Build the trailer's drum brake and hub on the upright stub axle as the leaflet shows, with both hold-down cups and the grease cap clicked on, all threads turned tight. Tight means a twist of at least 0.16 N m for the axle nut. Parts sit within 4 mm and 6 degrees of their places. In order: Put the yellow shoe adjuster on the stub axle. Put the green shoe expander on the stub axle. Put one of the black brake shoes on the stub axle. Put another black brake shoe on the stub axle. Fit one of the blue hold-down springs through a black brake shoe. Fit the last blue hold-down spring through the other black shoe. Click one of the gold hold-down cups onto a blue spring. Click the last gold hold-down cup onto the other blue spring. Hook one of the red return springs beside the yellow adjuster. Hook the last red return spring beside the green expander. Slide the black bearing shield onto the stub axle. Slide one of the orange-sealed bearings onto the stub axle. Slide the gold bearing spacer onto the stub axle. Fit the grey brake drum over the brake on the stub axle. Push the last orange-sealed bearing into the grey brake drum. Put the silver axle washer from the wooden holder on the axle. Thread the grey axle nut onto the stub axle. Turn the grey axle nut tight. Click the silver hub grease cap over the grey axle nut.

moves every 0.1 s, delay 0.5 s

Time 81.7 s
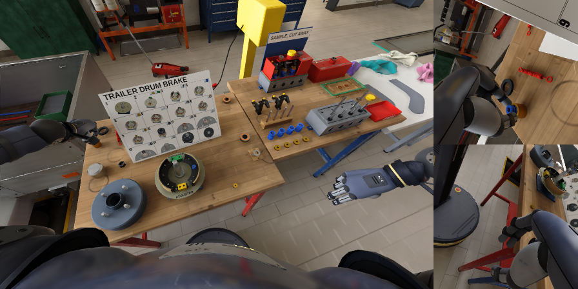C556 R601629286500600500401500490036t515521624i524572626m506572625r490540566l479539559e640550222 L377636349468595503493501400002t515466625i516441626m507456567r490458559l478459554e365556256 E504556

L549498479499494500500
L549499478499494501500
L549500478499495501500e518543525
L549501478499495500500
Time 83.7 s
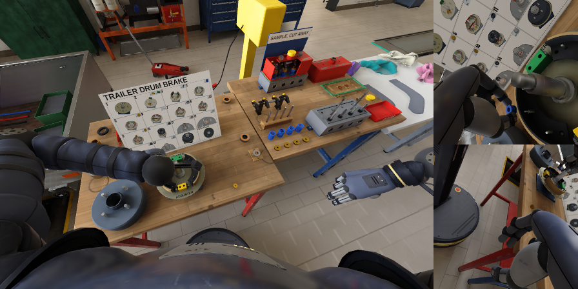C556 R602629286500600500401500490036t515521624i524572626m506572625r490540566l479539559e641550222 L450634313467594491527500404002t515466624i516440626m507456567r490459560l479460554e392577300 E504556

hold
L500501500e502496502
L500502500e502494503
L500504500e503496503
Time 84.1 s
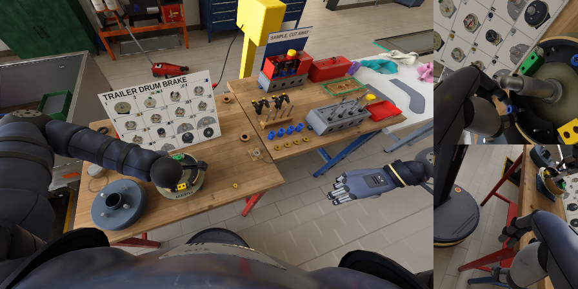C557 R601629286500600500401500490036t515521624i524572626m506572625r490540566l479539559e640550222 L453634312468594490530500405003t515466624i516440626m507456567r490459560l479460554e399571308 E504556

L500507500e503498503
L500508500e502500502
L499509500
L500510500
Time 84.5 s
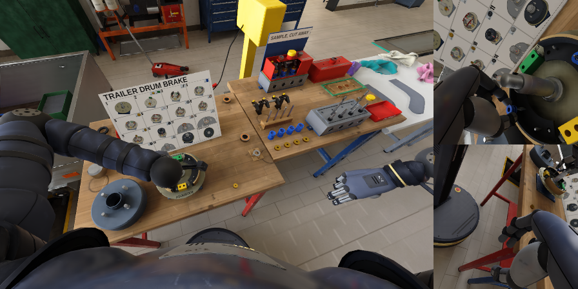C557 R601629286500600500401500490036t515521624i524572626m506572625r490540566l479539559e640550222 L453635312467594489530500405003t515466624i516440626m507456567r490459561l479460554e400570308 E504556

L500509500
L500505500
hold
hold
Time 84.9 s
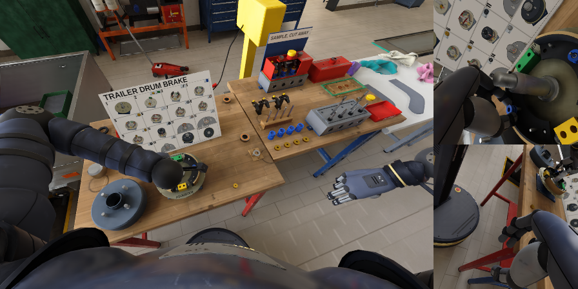C557 R602629286500600500401500490036t515521624i524572626m506572625r490540566l479539559e641550222 L453638312468594490530500405003t515466624i516440626m507456567r490459561l479460554e401569310 E504556

Lt501496499i500504499
Lt500499500i500501500
Lt500501500i500499500
Lt500503500i500498500
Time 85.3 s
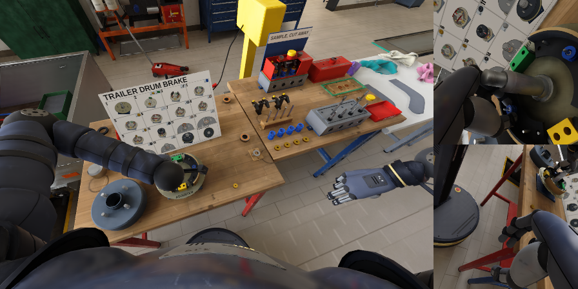C557 R601629286500600500401500490036t515521624i524572626m506572625r490540566l479539559e640550222 L453641312468594489530500405003t515466624i516440626m507456567r490459561l479460554e401571309 E504556

Lt500504500i500496500
hold
Li500497500
Li500498500
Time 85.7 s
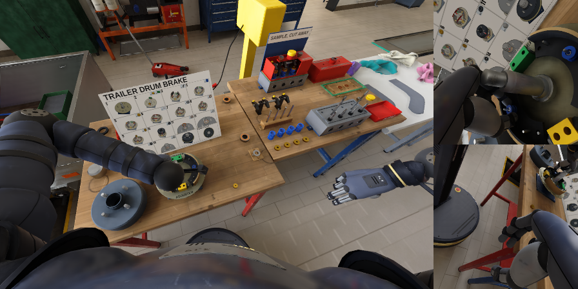C557 R601629286500600500401500490036t515521624i524572626m506572625r490540566l479539559e640550222 L453641312468594489530500405003t516467625i516440626m507456567r490459561l479460554e401571309 E504556

hold
hold
hold
hold
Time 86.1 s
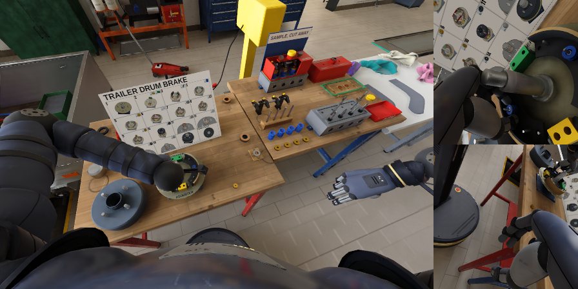C557 R601629286500600500401500490036t515521624i524572626m506572625r490540566l479539559e640550222 L453641312468594489530500405009t515470625i516436626m507456567r490459561l479460554e401571309 E504556

L500498500
L500495500
L500491500i499500500m500500502r500500502l500500502
L500486500i499501500r500501503l500501503e502486505
L500483500r500502503e503478508
L500483500m499500502r500501503l500501503e503480506
L500487499e502486504
